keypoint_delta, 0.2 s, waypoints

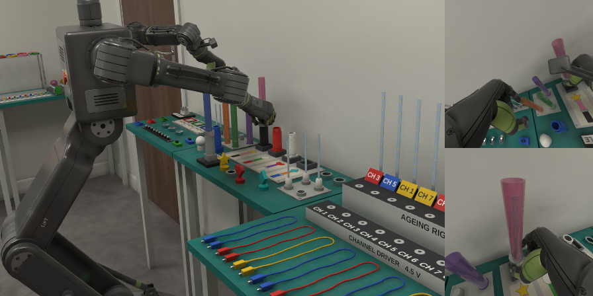R 119 491 1804, 8 82 57, 99 0 -14, 21, tips 13 22 124, 15 73 125, 6 43 71, -10 40 63, -21 39 57. L -41 367 1875, 0 100 0, -71 0 -70, 20, tips 15 -22 124, 15 -72 125, 6 -43 74, -10 -40 66, -21 -39 59. Base. Camera 1352, -2 31 95, 100 6 0

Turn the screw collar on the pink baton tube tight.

R500500501495501500504501499t500500500i500500500m500500501r500500501l500500500 L500500500496500498503500504t500500500i500501500m500500500r500500500l500501500 B500500500
